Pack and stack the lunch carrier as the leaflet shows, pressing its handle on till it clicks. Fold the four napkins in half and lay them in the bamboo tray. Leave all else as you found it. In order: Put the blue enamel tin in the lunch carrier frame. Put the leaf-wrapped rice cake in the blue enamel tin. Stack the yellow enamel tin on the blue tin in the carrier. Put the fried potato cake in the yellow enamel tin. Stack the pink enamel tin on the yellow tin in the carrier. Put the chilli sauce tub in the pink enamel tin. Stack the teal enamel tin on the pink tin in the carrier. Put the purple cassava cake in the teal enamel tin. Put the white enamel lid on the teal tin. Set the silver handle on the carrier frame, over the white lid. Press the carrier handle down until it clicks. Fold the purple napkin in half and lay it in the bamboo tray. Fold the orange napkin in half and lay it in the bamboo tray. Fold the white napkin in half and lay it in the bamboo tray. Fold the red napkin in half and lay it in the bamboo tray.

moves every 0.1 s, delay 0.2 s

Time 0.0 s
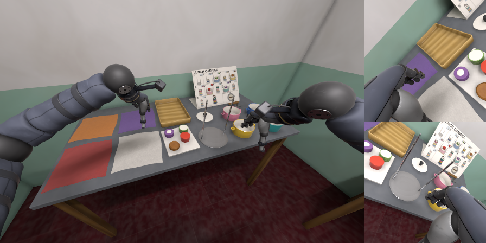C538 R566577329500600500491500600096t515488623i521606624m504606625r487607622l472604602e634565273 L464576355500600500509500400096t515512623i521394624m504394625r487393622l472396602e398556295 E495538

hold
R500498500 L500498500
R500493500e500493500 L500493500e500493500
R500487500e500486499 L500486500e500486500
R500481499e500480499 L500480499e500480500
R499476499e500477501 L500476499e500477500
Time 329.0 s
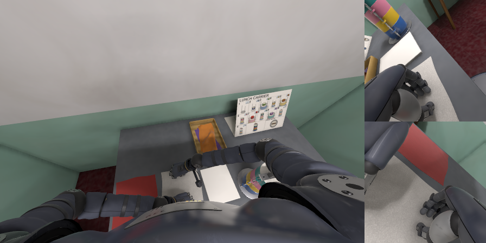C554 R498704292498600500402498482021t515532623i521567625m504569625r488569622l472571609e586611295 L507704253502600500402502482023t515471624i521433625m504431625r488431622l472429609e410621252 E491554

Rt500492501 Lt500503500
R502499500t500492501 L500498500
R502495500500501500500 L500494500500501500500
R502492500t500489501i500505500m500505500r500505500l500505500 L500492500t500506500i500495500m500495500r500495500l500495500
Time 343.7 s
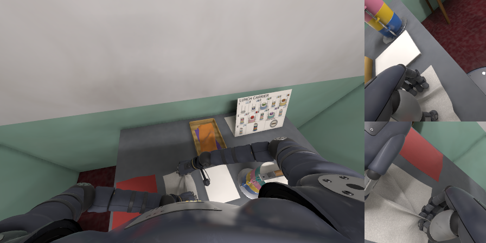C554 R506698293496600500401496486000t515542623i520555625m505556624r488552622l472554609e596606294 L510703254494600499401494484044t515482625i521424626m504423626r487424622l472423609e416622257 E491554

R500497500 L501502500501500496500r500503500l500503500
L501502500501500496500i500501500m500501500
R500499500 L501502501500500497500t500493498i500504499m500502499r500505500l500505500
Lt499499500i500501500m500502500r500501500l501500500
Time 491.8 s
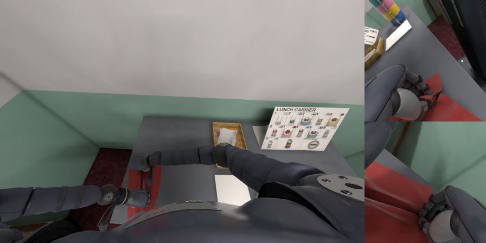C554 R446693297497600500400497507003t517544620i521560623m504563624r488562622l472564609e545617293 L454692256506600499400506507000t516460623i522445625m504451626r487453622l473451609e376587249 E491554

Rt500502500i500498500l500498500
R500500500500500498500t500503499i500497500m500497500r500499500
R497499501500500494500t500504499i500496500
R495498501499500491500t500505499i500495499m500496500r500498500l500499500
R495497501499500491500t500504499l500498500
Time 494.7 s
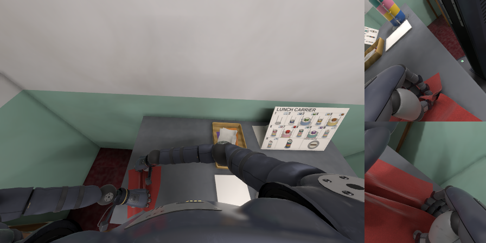C554 R448692297506600500400506507041t515520624i521576625m504577625r488573622l472576609e545616295 L454692256506600499400506507000t516460623i522445625m504451626r487453622l473451609e376587249 E491554

R502500499i500496501
R503501499t500503500i500496500m500495500r500496500l500496500
R503501500i500496500m500495500
R503501500t500503501i500494500m500495500r500496500l501496500
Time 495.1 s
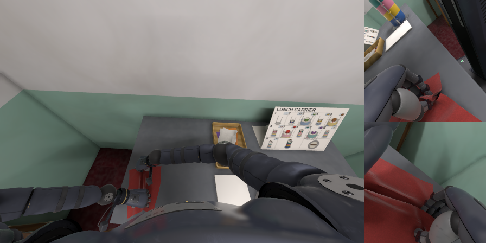C554 R449692297506600500400506507033t515524624i521571626m504573625r488570622l472572609e546616295 L454692256506600499400506507000t516460623i522445625m504451626r487453622l473451609e376587249 E491554

R503501500t500503501m500495500
Rt500499500i500498499m500499500r500496500l500496500
R502501500t500508498i500493498m500497499r500494500l500494500
Rt501514496i500490498m500496499l500494500
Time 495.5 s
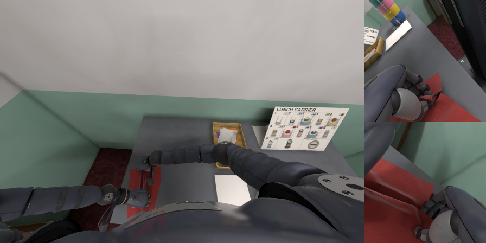C554 R450692297506600500400506507025t516527625i521568626m504566625r488566622l473568610e547616295 L454692256506600499400506507000t516460623i522445625m504451626r487453622l473451609e376587249 E491554

Rt501517495i500489498m500495499
Rm500496499
Rt500503500i500498500m500498500r500498500l500498500
Rt500500501
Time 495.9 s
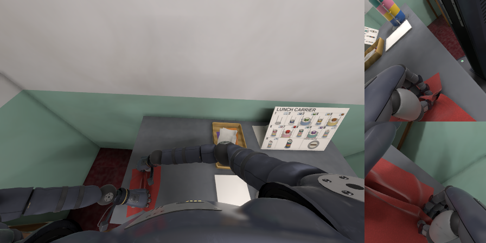C554 R451693297506600500400506507005t516540621i521558624m504562624r488560622l473562610e547616295 L454692256506600499400506507000t516460623i522445625m504451626r487453622l473451609e376587249 E491554

Rt499499501r500497500l500498500
Rt500501500m500498500l500498500
R500500500500500501500t500499500i499500500m500499500r500500499l500500499
R500500500500500503500t499494502i500503501m500500501r500504500l500504500
R500500500500500504500t499493502i500504501r500504500
R500500500501500504500
R500499500501500503500t500498500i500501500l500501500
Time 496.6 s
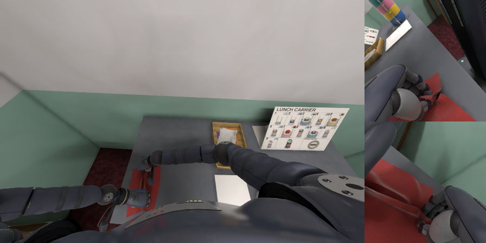C554 R451693297503600500400503507009t516536623i521559625m504560625r488560622l472561609e548617294 L454692256506600499400506507000t516460623i522445625m504451626r487453622l473451609e376587249 E491554

hold
hold
Rt500502500i500498500m500497500r500496500l500496500
Rt500503500i500496500m500495500r500495500l500494500
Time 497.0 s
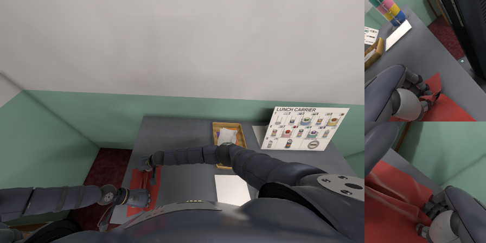C554 R450692297500600500400500507013t515533624i521561625m504561625r488561622l472563609e549617294 L454692256506600499400506507000t516460623i522445625m504451626r487453622l473451609e376587249 E491554

Rt500503501m500495500r500495500l500494500
Rt500503501i500496501m500495500r500494500l500494500
Rt500504500i500496500m500495500r500494500l500494500
Rt500505500i500495500m500495500r500494500l501494500
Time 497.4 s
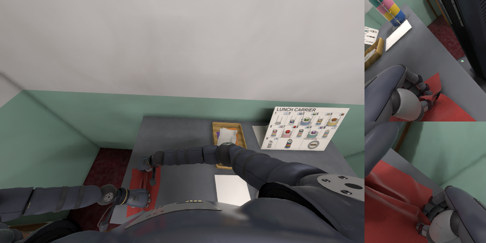C554 R450693297500600500400500507007t515535624i521557625m504556625r488556622l472557609e549617294 L454692256506600499400506507000t516460623i522445625m504451626r487453622l473451609e376587249 E491554

Rt500506499i500493499m500494499r500494500l501495500
R500501500t500507499m500494499
Rt500504499i500493498
Rt500508498i500496499m500499500
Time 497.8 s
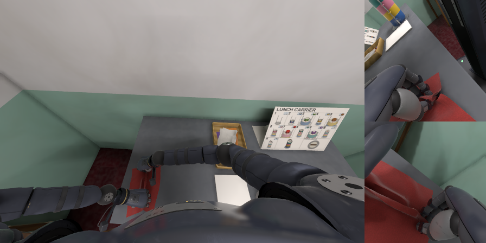C554 R450692297500600500400500507000t515536625i521553626m504549625r487548622l473550610e549617294 L454692256506600500400506507000t516460623i522445625m504451626r487453622l473451609e376587249 E491554

Rt501515495i499492497m500498498
Rt502522493i498489496m501496498
Rt502522492i498488495m501495497
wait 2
Rt503521492
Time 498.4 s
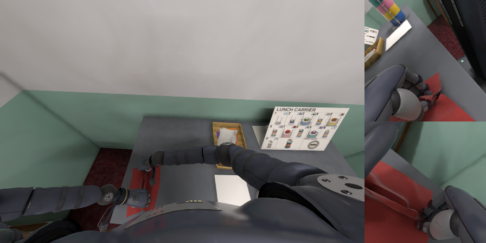C554 R450692297500600500400500507000t514538625i520553626m504549625r488547622l473549610e549617294 L454692256506600500400506507000t516460623i522445625m504451626r487453622l473451609e376587249 E491554

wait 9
R500499500 L500499500500500501500
R500497500 L501497500500500502500
R500494500 L501495500500500502500
R501492500 L501494500500500503500
R501490500e503495507 L501493500
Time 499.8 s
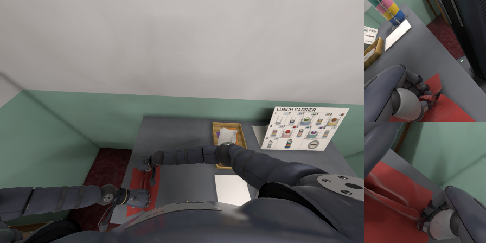C554 R450691297500600500400500507000t514538625i520553626m504550625r488547622l473549610e550617294 L454692256504600499400504507000t516460623i522445625m504451626r487453622l473451609e376587249 E491554

R501488499500499500500e503494508 L500491501501499502500
R501487499 L500489502
R502487500499499500500 L500487501500499501500
R502486501499498500500 L500487501500498501500
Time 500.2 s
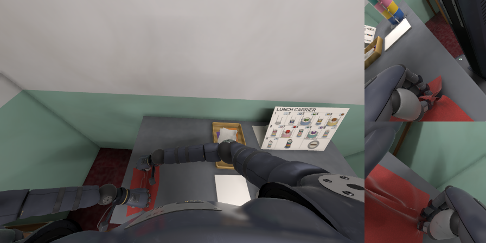C554 R451687297500600501400500506000t514538625i520553626m504550625r488547622l473549610e551615296 L454689256501600500400501506000t516460623i522445625m504451626r487453622l473451609e374586246 E491554

R503485501 L501486501
R505483501 L502484502
R507481503 L502481503
R508480504 L502480504
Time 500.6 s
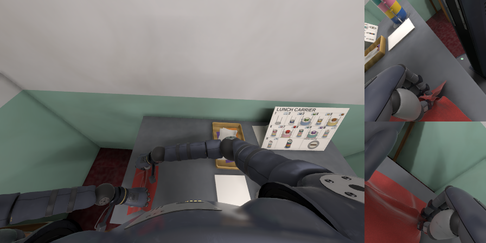C554 R452681297500600500400500504000t514538625i520553626m504550625r488547622l473549610e553613299 L454683257500600500400500504000t516460623i522445625m504451626r487453622l473451609e373584243 E491554

R509480505 L503479505
R510481507 L505479506
R512481509500501500500 L507479508
R514482510 L510479510
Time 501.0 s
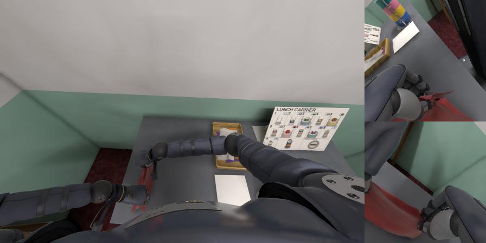C554 R455673299500600500400500504000t514538625i520553626m504550625r488547622l473549610e558611302 L455674258500600500400500504000t516460623i522445625m504451626r487453622l473451609e371580242 E491554

R515482512500501500500 L512480512500501500500
R516484513 L513482514500502500500
R515486512500501500500 L512484513
R510490509 L509488510500501500500
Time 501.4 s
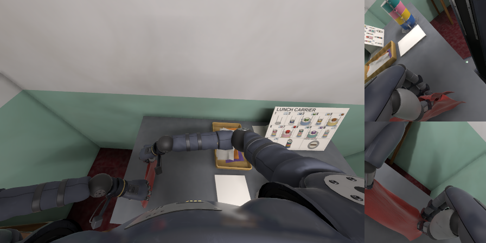C554 R461665303500600500400500505000t514538625i520553626m504550625r488547622l473549610e564607306 L459665263500600500400500505000t516460623i522445625m504451626r487453622l473451609e370578243 E491554

R506494505 L506492506
R503497502
hold
L500500500
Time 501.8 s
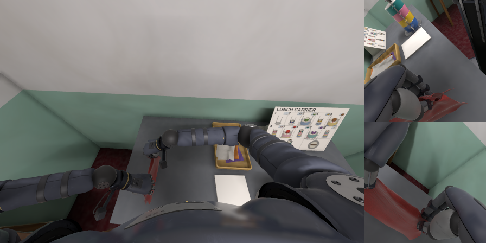C554 R465660307499600500400499506000t514538625i520553626m504550625r488547622l473549610e569604307 L463660267500600500400500507000t516460623i522445625m504451626r487453622l473451609e371578247 E491554

hold
hold
hold
hold
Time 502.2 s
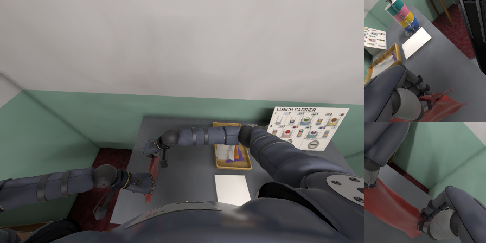C554 R466660307500600500400500506000t514538625i520553626m504550625r488547622l473549610e569604308 L463660267500600500400500507000t516460623i522445625m504451626r487453622l473451609e372578248 E491554

hold
hold
hold
R500500500500501500500
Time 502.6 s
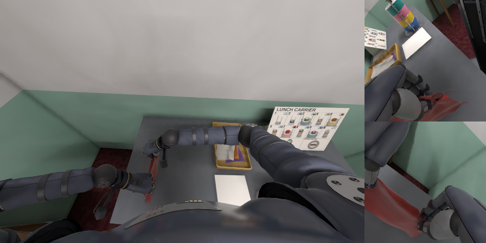C554 R466660307500600500400500506000t514538625i520553626m504550625r488547622l473549610e569604308 L463660267500600500400500507000t516460623i522445625m504451626r487453622l473451609e372578248 E491554

hold
hold
hold
hold
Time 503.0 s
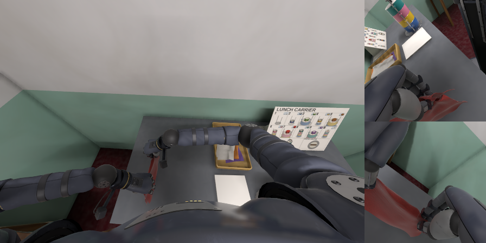C554 R465660307500600500400500507000t514538625i520553626m504550625r488547622l473549610e569604307 L463660267500600500400500507000t516460623i522445625m504451626r487453622l473451609e372579248 E491554

hold
R501502500 L501504500500500499500
R501504500500499499500 L502508500500500498500
R502508500 L503513499500499498500
R502510500500499498500 L504515499500499497500
R504512500500499497500 L504516500499499495500
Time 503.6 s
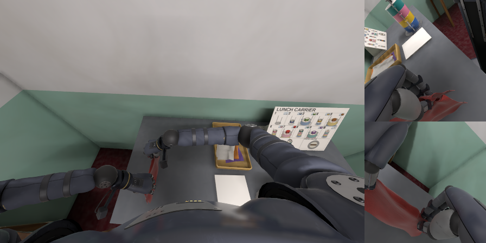C554 R466661307500600500400500506000t514538625i520553626m504550625r488547622l473549610e569604307 L464662267502600500400502506000t516460623i522445625m504451626r487453622l473451609e372579248 E491554

R505511499500499497500 L505514500499499494500
R506509499501499497500 L506511500500500494500
R505506499501500496500 L507508499500500495500
R505504499501500496500 L507506499500499495500
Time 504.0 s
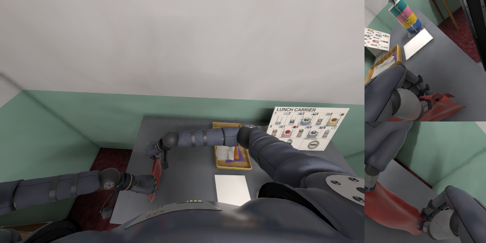C554 R468666307504600500400504505000t514538625i520553626m504550625r488547622l473549610e569605307 L466668267509600499401509505000t516460623i522445625m504451626r487453622l473451609e374582249 E491554

R505503499501499496500 L506506499500499494500
R506503499501499496500 L506506499500500494500
R505503499502499496500 L506506499500500494500e503503505
R505502499502499496500 L506506499500500494500
